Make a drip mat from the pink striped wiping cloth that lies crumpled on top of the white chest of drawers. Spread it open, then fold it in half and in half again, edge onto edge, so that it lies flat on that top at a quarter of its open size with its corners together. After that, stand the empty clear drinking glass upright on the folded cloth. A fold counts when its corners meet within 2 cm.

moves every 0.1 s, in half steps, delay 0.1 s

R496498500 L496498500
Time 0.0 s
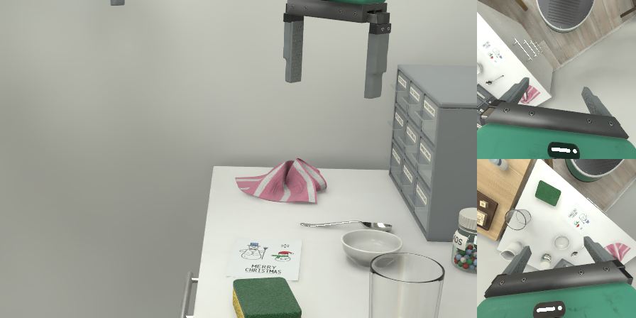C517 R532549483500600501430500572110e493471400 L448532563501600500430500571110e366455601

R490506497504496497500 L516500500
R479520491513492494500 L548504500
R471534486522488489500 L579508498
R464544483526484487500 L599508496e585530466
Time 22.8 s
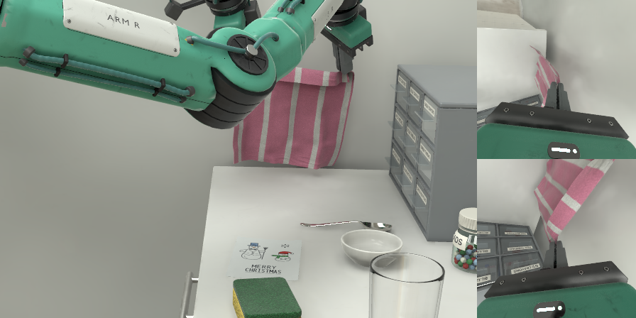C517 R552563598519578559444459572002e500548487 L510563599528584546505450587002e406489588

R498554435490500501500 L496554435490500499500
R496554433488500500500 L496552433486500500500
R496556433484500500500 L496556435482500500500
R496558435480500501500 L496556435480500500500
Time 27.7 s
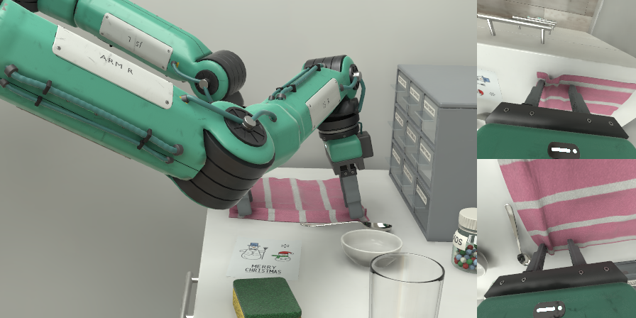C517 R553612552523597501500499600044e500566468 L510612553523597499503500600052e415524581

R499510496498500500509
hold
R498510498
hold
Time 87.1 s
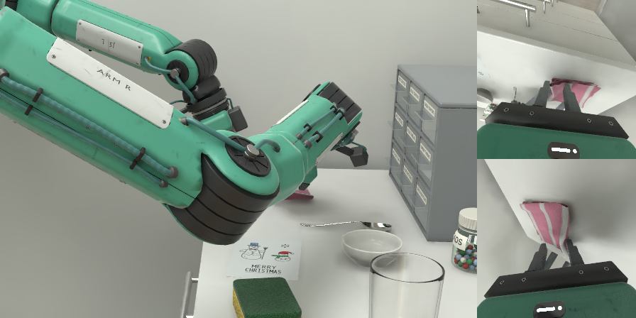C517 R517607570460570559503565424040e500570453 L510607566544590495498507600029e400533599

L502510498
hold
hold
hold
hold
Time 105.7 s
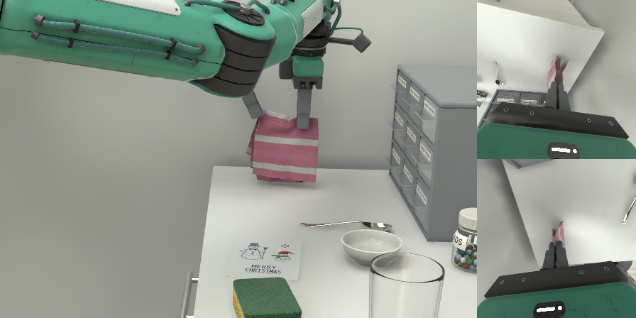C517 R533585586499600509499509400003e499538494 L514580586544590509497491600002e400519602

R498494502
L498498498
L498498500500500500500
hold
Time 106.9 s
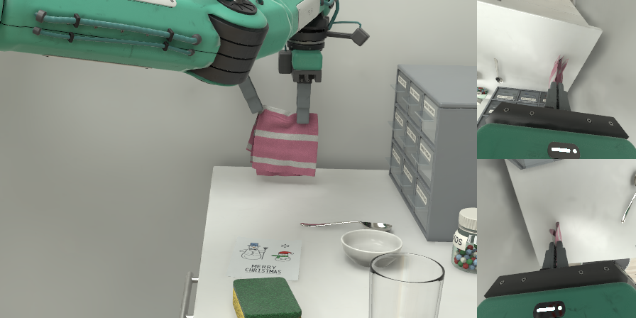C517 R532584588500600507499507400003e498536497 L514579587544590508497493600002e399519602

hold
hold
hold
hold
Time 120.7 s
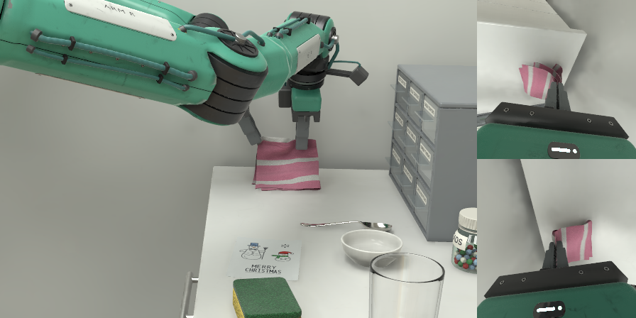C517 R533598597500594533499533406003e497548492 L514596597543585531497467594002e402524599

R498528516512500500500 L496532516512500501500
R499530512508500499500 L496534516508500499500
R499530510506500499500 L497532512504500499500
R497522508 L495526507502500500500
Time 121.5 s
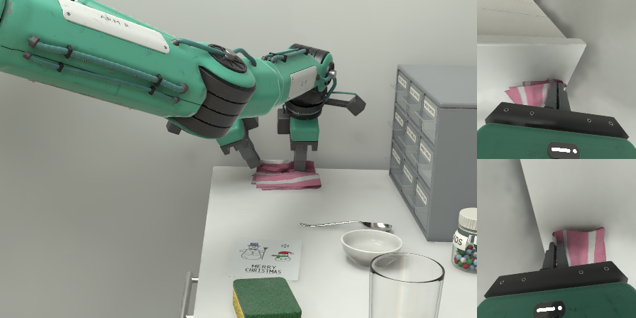C517 R533609602500591541499541409003e494552495 L514608602543582539498458591002e404530596

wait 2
R498498498502500500519 L496496500500500500520
R496496498
hold
R496496500
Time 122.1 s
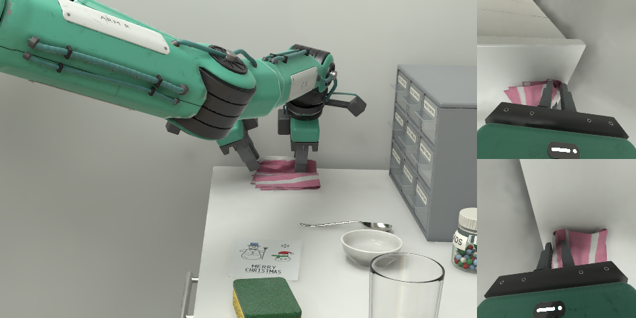C517 R534609602500591542499542409022e494553494 L514608602543582539498458591022e404530596

hold
R496494498 L498496498
R497486494 L498494498
R498476488 L496492498
R498476488 L496494498
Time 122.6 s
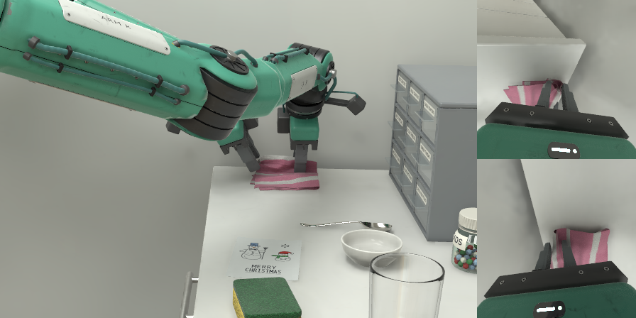C517 R533608602500591542499542409022e495553493 L514607602543582539498458591022e404530596

R497484494
hold
hold
R496498500
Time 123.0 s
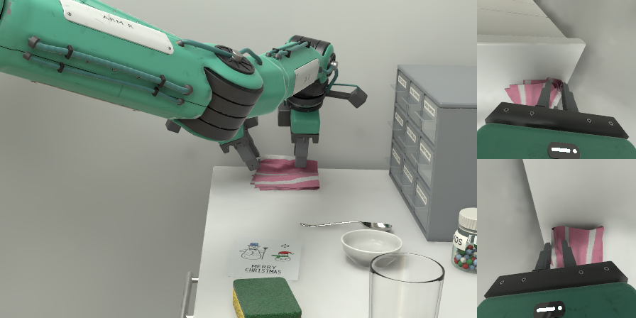C517 R534605600500591542499542409022e496552491 L514607602543582539498458591022e404529596

hold
R496496498500500500508 L496494498
R497492496 L490488497
R497484492498500500500 L485480494
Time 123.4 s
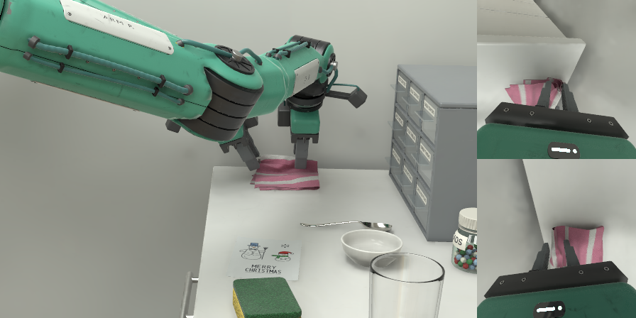C517 R533605600500591542499542409030e496552491 L514606602543582539498458591022e404529596

R499480480492500499500 L482476484498502498500
R500478472486500500500 L484480470497502496500
R502486464478500499500 L495492459493506493500
R503494460470500500500 L506504452489508491500
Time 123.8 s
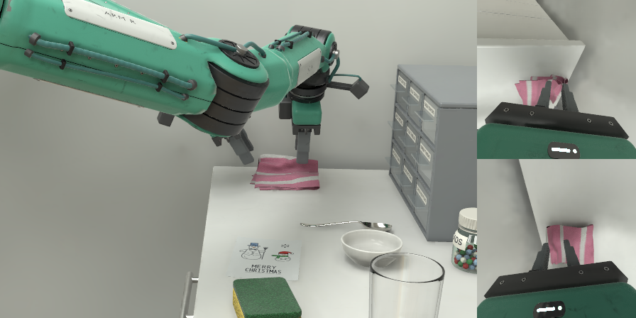C517 R534601596500594535499535406030e498550490 L511603597545581537498460591022e402526599

R503502458466500500500 L512516455489506491500
R501506460468500500500 L511520461493506493500
R500506466474500501500 L509518473
R499504476482500500500 L508512485
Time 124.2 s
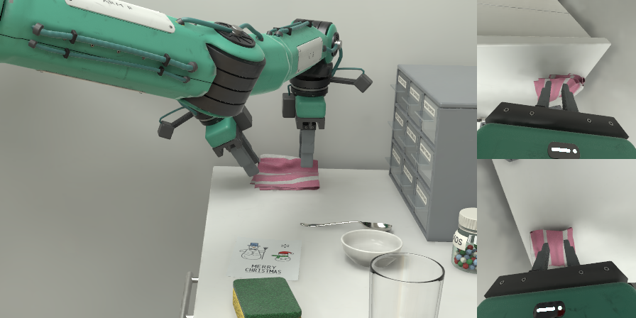C517 R535603587500599513499513401030e497545494 L514606588551581529501466594022e402529599

R498502488 L503506494
R499500494498500500500
hold
hold
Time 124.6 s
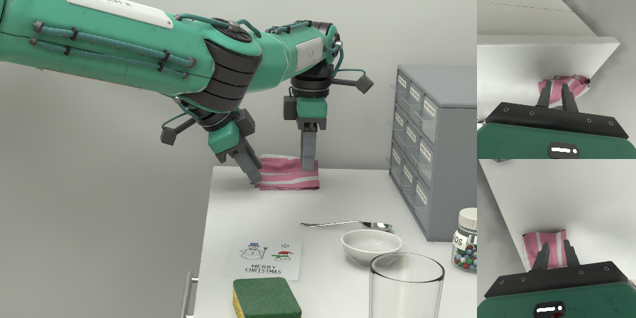C517 R535604585500600507499507400030e496544496 L515608587551581529501466594022e403530597

R496496500
hold
hold
R496498500
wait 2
L500502498
L503506494
L501506494
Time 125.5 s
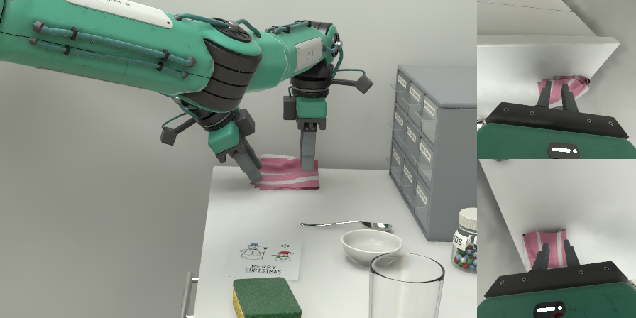C517 R535604585500600507499507400030e496544496 L515608587551581529501466594022e403531597

L499504496
R496496500 L499502494
L500500488
L500500484
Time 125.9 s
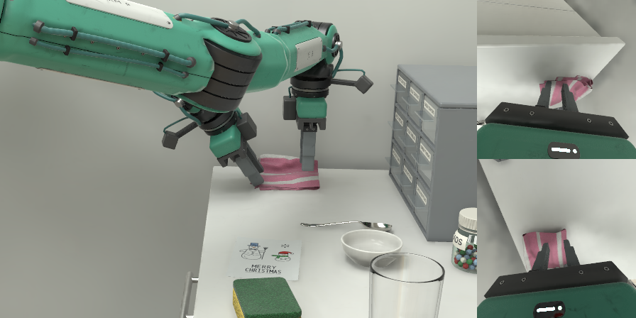C517 R535604585500600507499507400030e496544496 L516609586551581529501466594022e404532596

L502500484
L499500490
L499500496
hold
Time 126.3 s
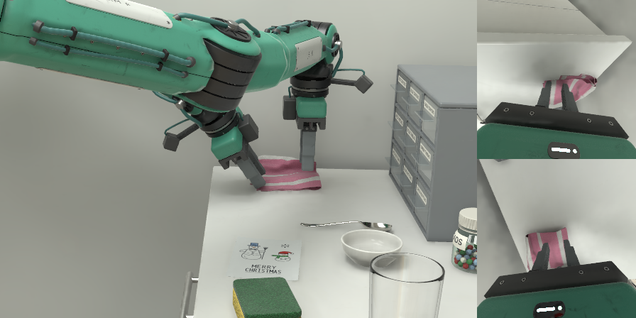C517 R535604585500600507499507400030e496544497 L516609583551581529501466594022e405532594

hold
L500498496
L501498490
L503500488
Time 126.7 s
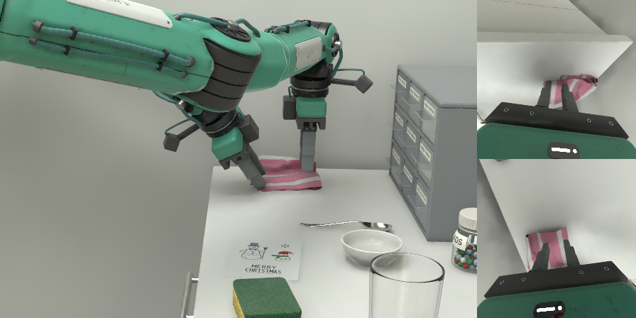C517 R535604585500600507499507400030e496544497 L517609583551581529501466594022e405532594

L503498488
L501498492
hold
hold
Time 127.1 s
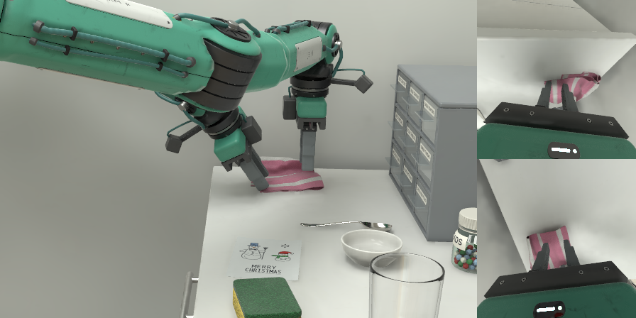C517 R535604585500600507499507400030e496544497 L518609581551581529501466594022e406532592

R499504496498492500497 L500492500494500499506
R501510494496482500497 L504486500486498500500
R500512496496482500500 L506488501482494502500
R500508498498486500500 L506492501479488503500
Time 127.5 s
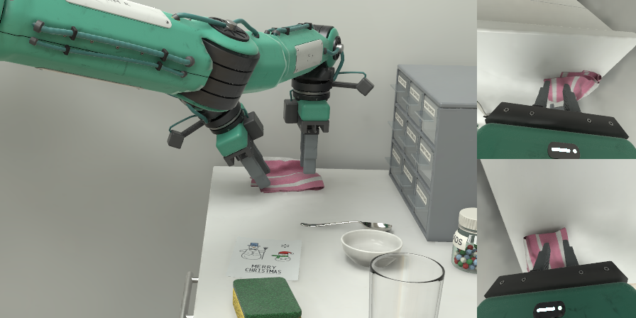C517 R536606585499600505507505400027e495544497 L519608581551583524500472596028e406532593

R500506498498488500500 L504496499477482505500
R500506496498490500500 L504498499475480505500
R498506498498490500500 L504500497475480507500
R496506498498490498500 L502502498477482507500
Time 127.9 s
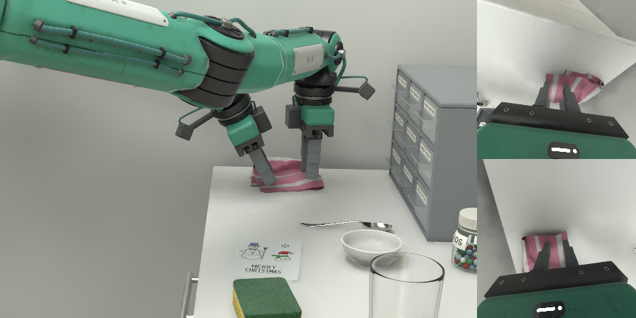C517 R536608585499600504516504401027e494544500 L520608581545588515488489599028e407534591

R496512498 L502508498485488504500
R499520496500498500500 L500516500494494501500
R496520498 L500518498
R496514498 L498514500500498500500
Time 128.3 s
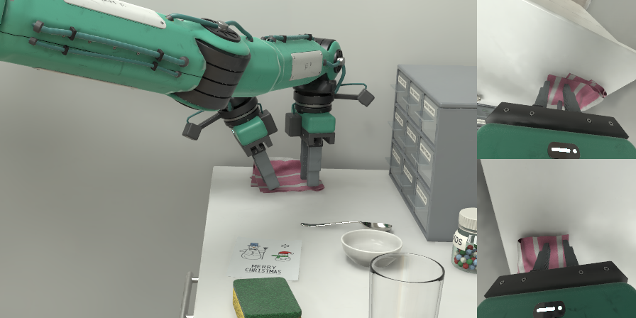C517 R536612585499600503520503402027e492545501 L521611581541591510480498598028e409537588

R496508500 L496510500
hold
hold
R496506498504500500500
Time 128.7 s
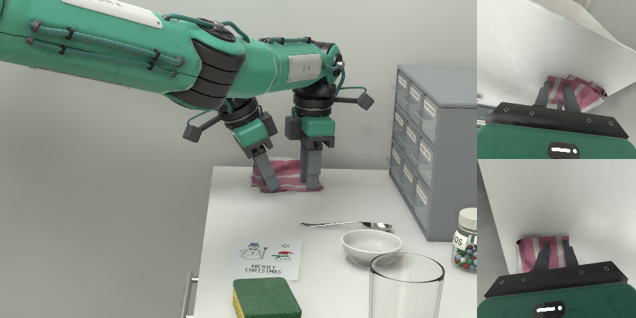C517 R536613585499600503520503402027e491545502 L521611581541590511480498598028e409538587

R496506498506500501500 L498510500502500500500
hold
R496506498502500502500 L496510500502500502500
hold
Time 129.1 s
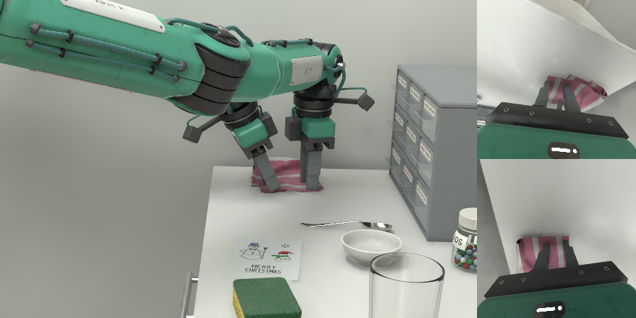C517 R536613585499600506520506402027e493547500 L521611581541590512480497598028e409538587

R496506498500500500500
hold
hold
R496506498498500500490 L498508500500500500490
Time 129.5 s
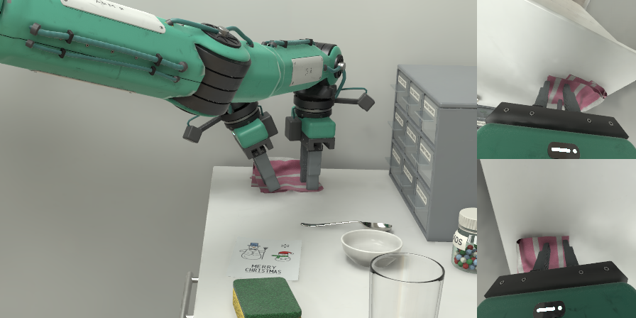C517 R536613585499600507520507402027e493547499 L521611581541590512480497598028e409538586

R496508498498500500490 L498508500500500500490
R496506498498500500490 L496508501500502502491
R498506498498500500491 L496508501500502502491
R499506496498500500494 L496508500500500500495
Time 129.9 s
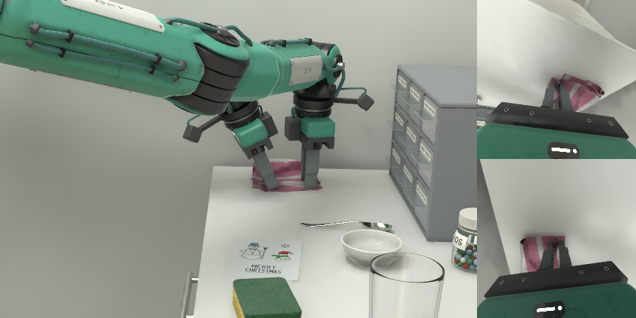C517 R536613585499600506520506402007e492546500 L521611581541591511480497598009e409538586

hold
hold
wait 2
R496492498502502500500 L496494501502502502500
R496474501504504500500 L495476505504504502500
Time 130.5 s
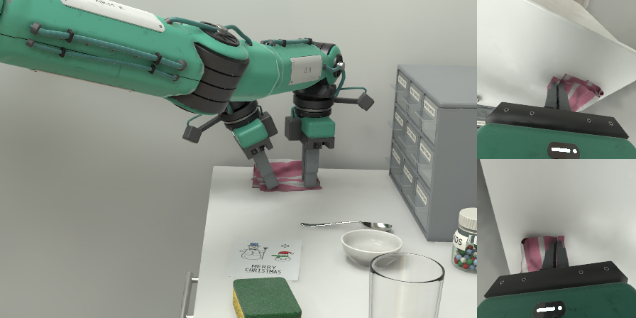C517 R536613585499600506520506402004e492546500 L521611581541590512480497598003e409538587

R495450505506506503500 L495450511506506503500
R491428509508508503500e515470494 L492432513508508501500
R488422513512510501500 L490424517512508501500
R490424517514510502500 L489426523516508504500
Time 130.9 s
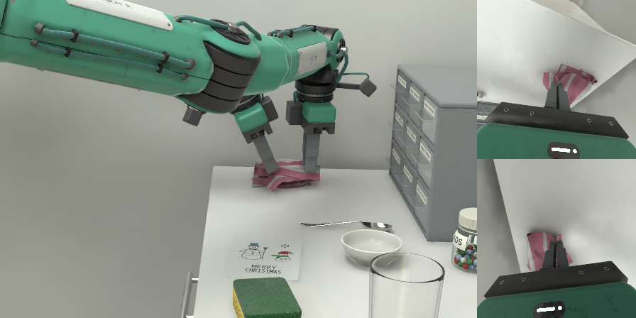C517 R536604586498600510516510402004e496544497 L521602583540590514484492598002e408532590

R490430519516508504500 L489428525516510504500
R491430523518508504500 L489430525516510504500
R491428523518508502500 L489428527516508502500
R489426523516508502500 L489426525518506502500
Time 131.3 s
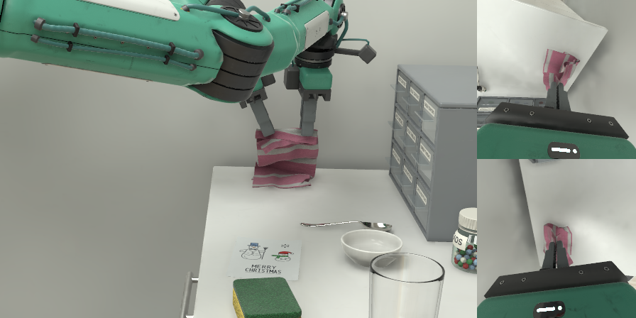C517 R535588590497598521509522403004e499540493 L519587588539589521491481598002e407521593

R487428521516508502500 L489426525516508502500
R487428521516508502500 L489428525516508502500
R489428521516508502500 L489428525516508502500
R489430521516506502500 L489430523516506502500
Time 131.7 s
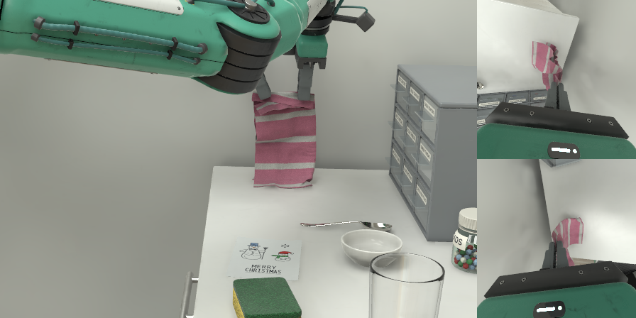C517 R533573595497594533503533406004e501537491 L517572593539587530497468595002e405511596

R490446515512504501500 L492446519512504501500
R493462511508504499500e500486504 L495464511508504501500
R495480505e500488504 L495482505
R498492502502500500500 Le502512500
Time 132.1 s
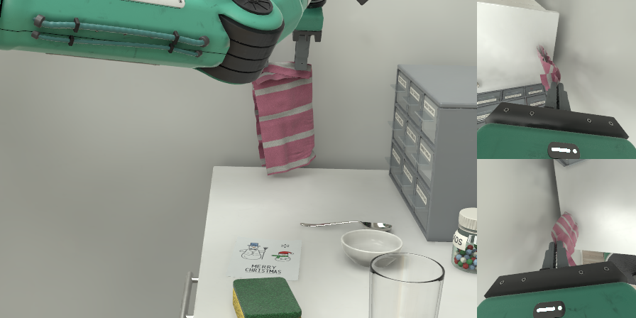C517 R532561599498591542499541409004e502533490 L516560597540584536501460592002e403504597

hold
hold
R496500498
hold
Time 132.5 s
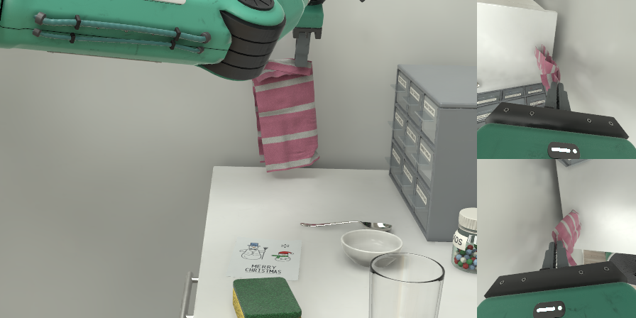C517 R532560599497591542499542409004e502533490 L516559597540584536502460592002e403505597

hold
hold
hold
hold
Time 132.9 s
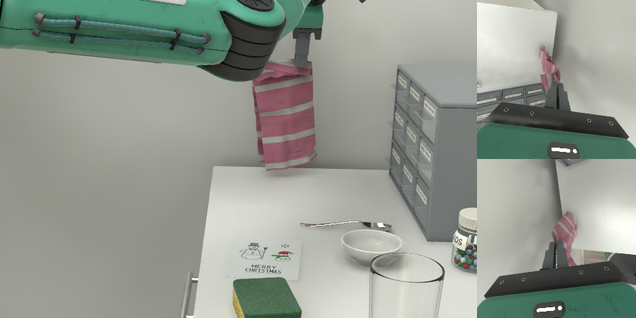C517 R532560599497591542499542409004e503533490 L516559597540584536502460592002e403505597

hold
hold
hold
hold
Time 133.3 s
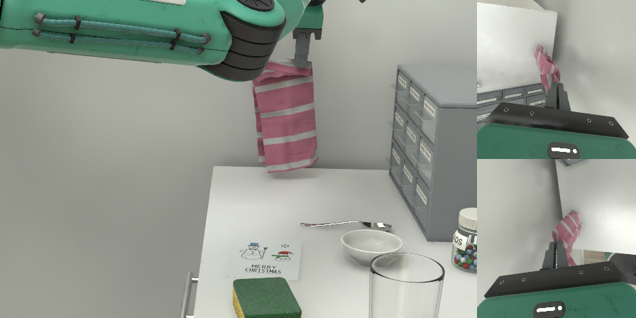C517 R532560599497591542499542409004e503533490 L516559597540584536502460592002e403505597

hold
hold
hold
hold
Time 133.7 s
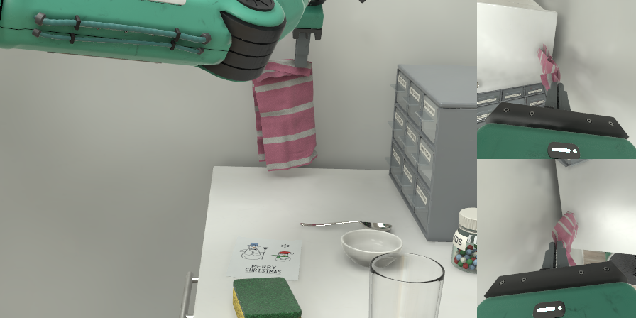C517 R532560599497591542499542409004e503533490 L516559597540584536502460592002e403505597

hold
hold
hold
hold
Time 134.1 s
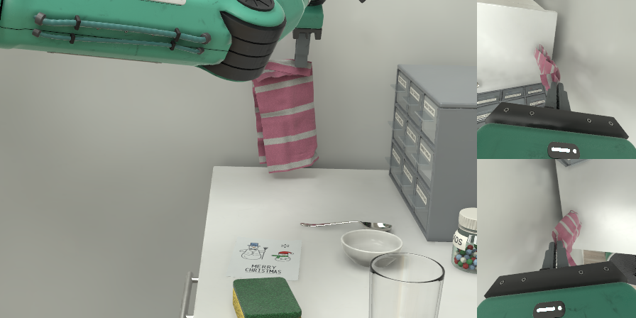C517 R532560599497591542499542409004e503533490 L516559597540584536502460592002e403505597

hold
hold
hold
hold
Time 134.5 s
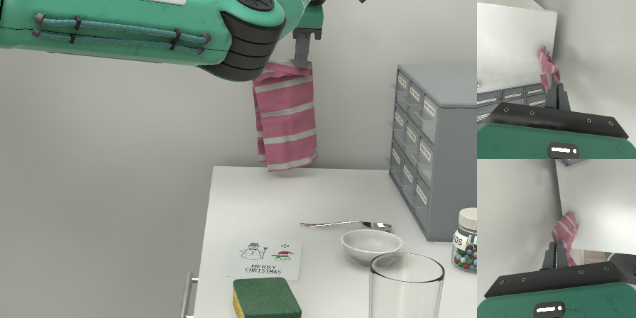C517 R532560599497591542499542409004e503533490 L516559597540584536502460592002e403505597

hold
hold
hold
hold
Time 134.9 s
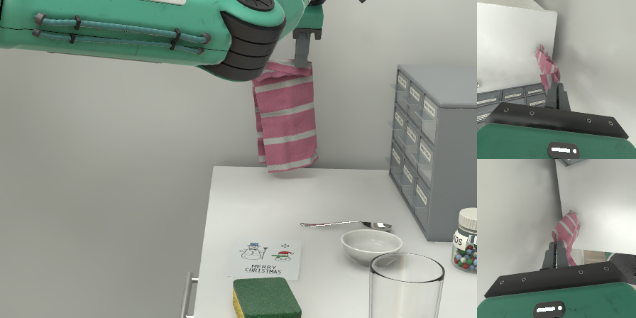C517 R532560599497591542499542409004e503533490 L516559597540584536502460592002e403505597

hold
hold
hold
hold
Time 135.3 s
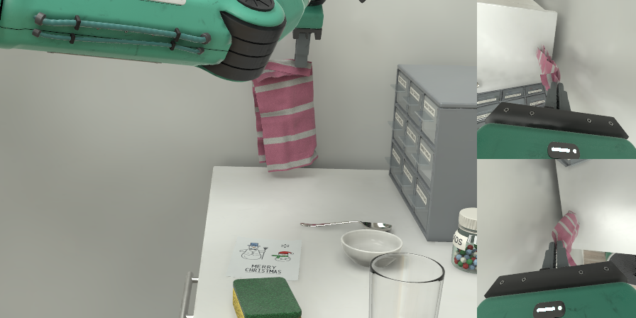C517 R532560599497591542499542409004e503533490 L516559597540584536502460592002e403505597

hold
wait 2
R490496501500498500500 L492498501500496498500
R481492504500494500500 L484498500500494498500
R473490505500490500500 L476498499500490500500
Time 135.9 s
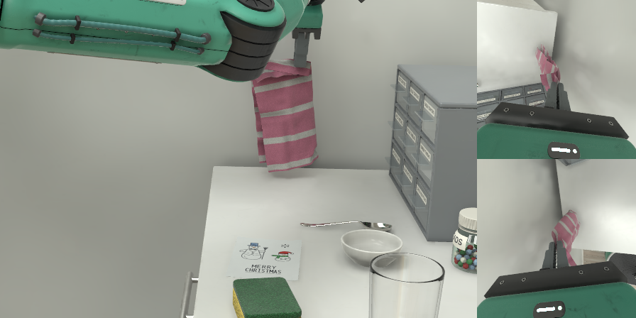C517 R531560599497591542500542409004e502533490 L515559598540584537500460592002e403505597

R467488506500486500500 L470496500502486500500
R465490506500486500500 L468496498502486500500
R467490506500486500500 L468496498500486500500
R473492505500490500500 L474498501500490500500
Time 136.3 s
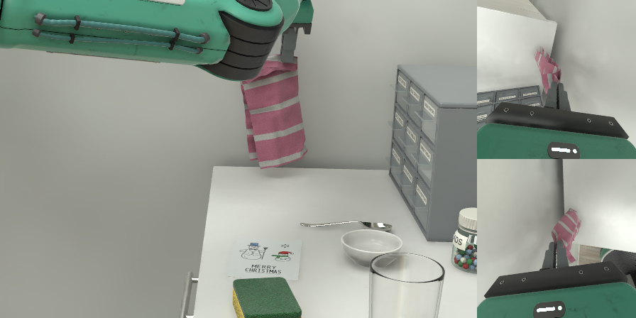C517 R525558600493591542508542410004e502533491 L510559597536584541491459591002e401503599

R481494504500494500500 L484500500500494500500
R490496501500496500500 L490500499
hold
L496498500500498500500
